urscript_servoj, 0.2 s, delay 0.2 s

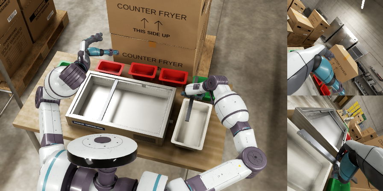R joints 103 51 -72 85 105 -63 -69, 831 -238 143, 32 0 -95, -1 100 0, 5, tips 24 42 133, 26 79 135, 9 56 78. L joints 105 33 -20 134 37 -115 128, 621 160 651, 75 -63 -20, -63 -77 8, 119, tips 21 13 152, 30 -130 154, 6 -130 154. Torso joints 436. Base. Camera -391 -318 1678, 59 18 -78, 28 -96 -2
servoj([1.8057, 0.8883, -1.2604, 1.4914, 1.8392, -1.1079, -1.2014]) # right
rq_move(244) # right
set_thumb([0.024, 0.042, 0.133]) # right
set_index([0.026, 0.079, 0.135]) # right
set_middle([0.009, 0.056, 0.078]) # right
servoj([1.8347, 0.5785, -0.3468, 2.3400, 0.6466, -2.0084, 2.2306]) # left
rq_move(0) # left
set_thumb([0.021, 0.013, 0.152]) # left
set_index([0.030, -0.130, 0.154]) # left
set_middle([0.006, -0.130, 0.154]) # left
set_torso([0.436])
set_base([0.000, 0.000, 0.0000])

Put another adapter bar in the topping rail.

servoj([1.8201, 0.8288, -1.3035, 1.6463, 1.7278, -1.0279, -0.9739]) # right
rq_move(255) # right
set_thumb([0.025, 0.048, 0.130]) # right
set_index([0.027, 0.073, 0.132]) # right
set_middle([0.009, 0.055, 0.079]) # right
servoj([1.8343, 0.5790, -0.3460, 2.3408, 0.6471, -2.0089, 2.2308]) # left
set_base([0.000, 0.000, -0.0002])
